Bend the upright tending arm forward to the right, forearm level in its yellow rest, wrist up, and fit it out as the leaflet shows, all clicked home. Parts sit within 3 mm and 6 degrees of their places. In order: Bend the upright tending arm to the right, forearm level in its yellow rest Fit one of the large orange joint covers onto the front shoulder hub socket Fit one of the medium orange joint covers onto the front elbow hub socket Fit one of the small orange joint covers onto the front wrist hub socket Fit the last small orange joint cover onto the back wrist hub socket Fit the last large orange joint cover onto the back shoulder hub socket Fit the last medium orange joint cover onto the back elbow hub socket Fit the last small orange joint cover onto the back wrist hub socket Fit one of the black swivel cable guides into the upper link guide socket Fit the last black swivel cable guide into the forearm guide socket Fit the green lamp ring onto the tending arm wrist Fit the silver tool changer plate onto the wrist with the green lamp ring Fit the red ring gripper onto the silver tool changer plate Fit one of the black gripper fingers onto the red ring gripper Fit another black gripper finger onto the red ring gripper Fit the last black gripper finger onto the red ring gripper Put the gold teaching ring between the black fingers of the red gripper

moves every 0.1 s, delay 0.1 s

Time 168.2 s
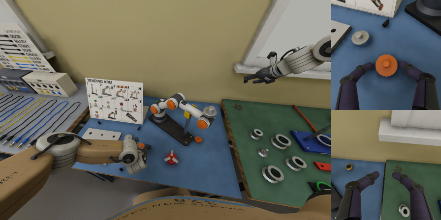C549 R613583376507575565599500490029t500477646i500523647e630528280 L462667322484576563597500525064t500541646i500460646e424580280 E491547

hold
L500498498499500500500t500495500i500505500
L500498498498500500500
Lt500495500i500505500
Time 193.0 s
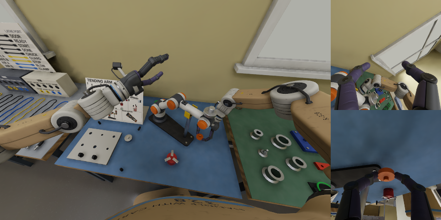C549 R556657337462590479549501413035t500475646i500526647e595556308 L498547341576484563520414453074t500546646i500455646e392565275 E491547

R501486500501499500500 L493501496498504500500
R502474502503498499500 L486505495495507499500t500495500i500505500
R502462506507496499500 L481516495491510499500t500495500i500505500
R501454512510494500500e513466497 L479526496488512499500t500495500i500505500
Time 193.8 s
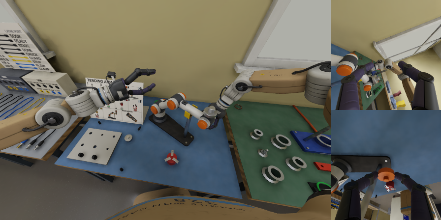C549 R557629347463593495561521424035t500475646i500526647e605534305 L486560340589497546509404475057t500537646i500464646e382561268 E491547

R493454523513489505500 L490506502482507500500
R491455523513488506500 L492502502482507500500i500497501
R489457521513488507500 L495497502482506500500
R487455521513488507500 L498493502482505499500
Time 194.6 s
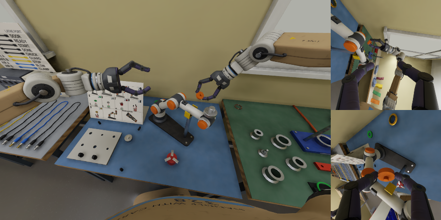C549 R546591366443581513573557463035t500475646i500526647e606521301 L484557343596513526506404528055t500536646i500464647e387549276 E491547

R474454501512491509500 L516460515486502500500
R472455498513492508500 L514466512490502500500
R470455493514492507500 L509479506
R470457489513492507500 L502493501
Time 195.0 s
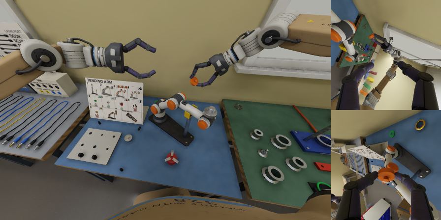C549 R534571367432571519569571484035t500475646i500526647e607517299 L490542349597517519506411545055t500536646i500464647e397539282 E491547

R468456485514492506500 L499498499500499500500
R468459482515492505500e502490494
R470462480516493505500e503490493 L499499498
R473467478516493504500
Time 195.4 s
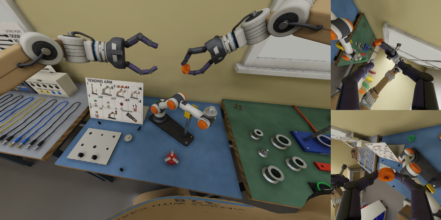C549 R521554361424560525564577508035t500475646i500526647e610513295 L490542350597517520506411545055t500536646i500464647e397539282 E491547

R477473477515493503500
R482481479513494503500
R489490487508496502500
R496495494
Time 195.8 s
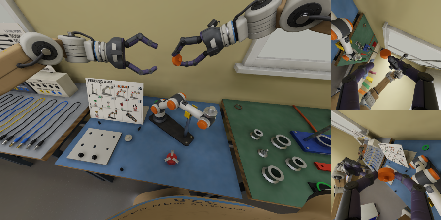C549 R512544352419551530559575529035t500475646i500526647e612512293 L490542350597517520506411545055t500536646i500464647e397539283 E491547

R499498498
hold
hold
hold
L508500499
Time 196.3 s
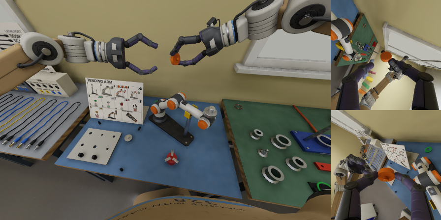C549 R512543352419551530558575530035t500475646i500526647e612512293 L490542350596517520506411545055t500536646i500464647e397539282 E491547

L517501501501501500500
L521502502
L521502502
L519502502501500501500
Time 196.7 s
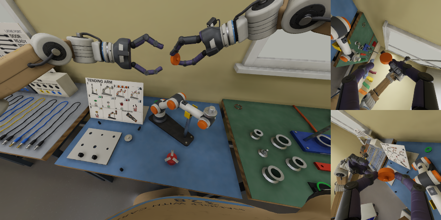C549 R512543352419551530558575530035t500475646i500526647e612512293 L497543351597517519507411544055t500536646i500464647e403539285 E491547

L516502501
L513501500
L511501500
L510500500
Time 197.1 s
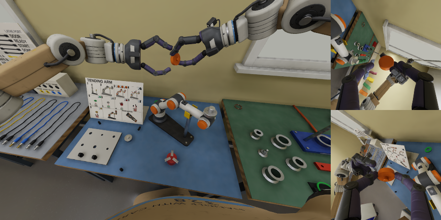C549 R512543352419551530558575530035t500475646i500526647e612512293 L504544352597518519508410544055t500536646i500464647e408539287 E491547

L509500500
L505500499
hold
L499498498
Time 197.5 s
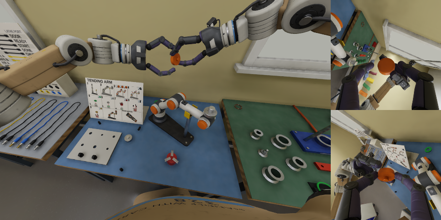C549 R512543352419551530558576530035t500475646i500526647e612512293 L508545353597518519508410544055t500536646i500464647e410539288 E491547

L499498498
Lt500495500i500505500
hold
L499498499500501499500i500505500
Lt500495500i500505500
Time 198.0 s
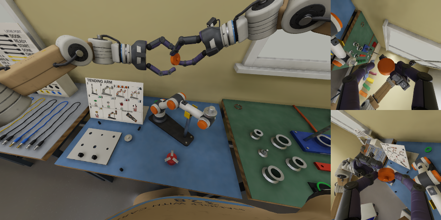C549 R512543352419551530558575530035t500475646i500526647e612512293 L508545353597517519507410544048t500532646i500467647e411539288 E491547

Lt500495500i500506500
Lt500495500
Lt500495500i500506500
Lt500495500i500506500
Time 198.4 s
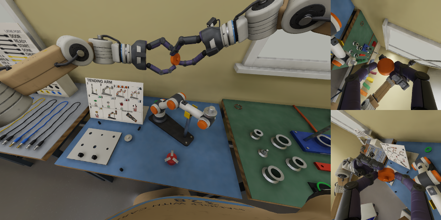C549 R512543352419551530558575530035t500475646i500526647e612512293 L508545353597517518507410544036t500526646i500473647e411539288 E491547

Lt500498500i500504499
Lt500494498i500512496
Lt500489496i500519493
Lt500487495i500520493
Lt500486495i500520493
Lt500486496
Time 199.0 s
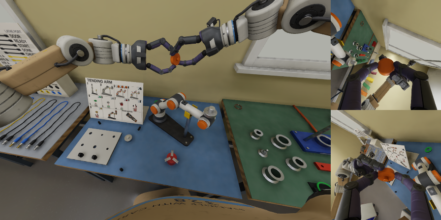C549 R512543352419551530558576530035t500475646i500526647e612512293 L508545353597517518507410544033t500525646i500475646e411539288 E491547

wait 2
Rt500507498i500489497
Rt500499500i500499500
Rt500498500i500502500
Rt500496500i500504500
Rt500490500i500510500
Rt500484500i500515500
Rt500488500i500511500
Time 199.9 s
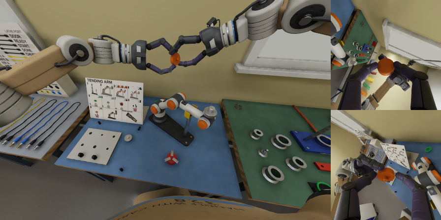C549 R512543352419551530558576530054t500464646i500535647e612512293 L508545353597517518507410544033t500525646i500475646e411539288 E491547

Rt500494500
hold
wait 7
R503496497
R509492495
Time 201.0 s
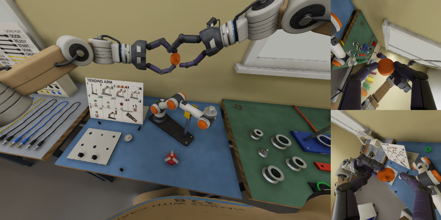C549 R512543352419551530558575530066t500458646i500541647e612512292 L508545353597517518507410544033t500525646i500475646e411539288 E491547

R514489493
R516488492
R516489492
R515488492 L499499498
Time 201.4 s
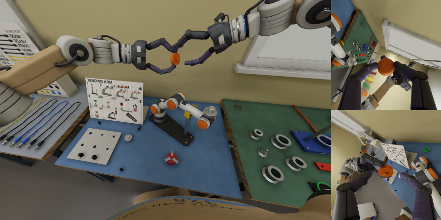C549 R518539350419550530558576530066t500458646i500541647e617512288 L508545353597517518507410544033t500525646i500475646e411539288 E491547

R515488492
R515488492
R512491494
hold
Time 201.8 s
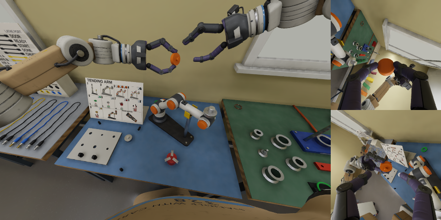C549 R525535347419550530558576530066t500458646i500541647e621512284 L508545353597517518507410544033t500525646i500475646e411539288 E491547

hold
hold
hold
B500500499
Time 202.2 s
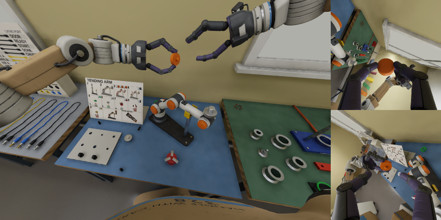C549 R526535347419551530558575530066t500458646i500541647e621512284 L508545353597517518507410544033t500525646i500475646e411539288 E491547

B500500496
B500500491
R499498498 B501500484
B502500477
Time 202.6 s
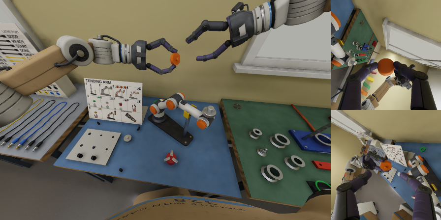C549 R526535347419551530558575530066t500458646i500541647e621512283 L508545353597517518507410544033t500525646i500475646e412539289 E491547

B502501471
B502501464
B502500459
B502500452
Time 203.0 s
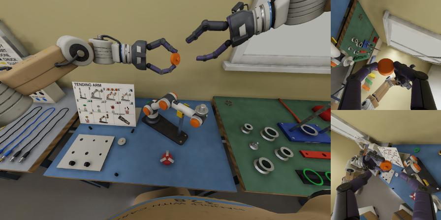C549 R526534347419551530558575530066t500458646i500541647e622512282 L508545353597517518507410544033t500525646i500475646e412539290 E491547

B503501447
B503501441
B503501437
B504501432
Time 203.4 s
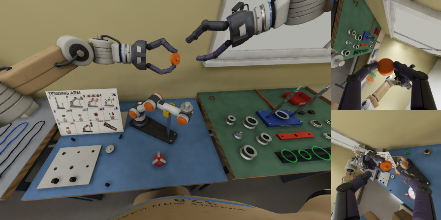C549 R526535347419551530558575530066t500458646i500541647e622512281 L508545353597517518507410544033t500525646i500475646e413539291 E491547

B504500428
B504500425
B504501421
B504501419
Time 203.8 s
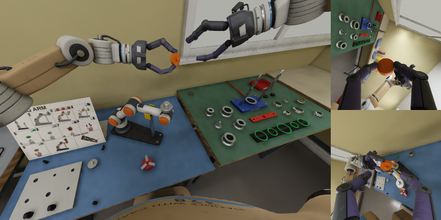C549 R526535347419550530558576530066t500458646i500541647e622512280 L508545353597517518507410544033t500525646i500475646e413539291 E491547

B504501416
B505501415
B505501414
B504501415
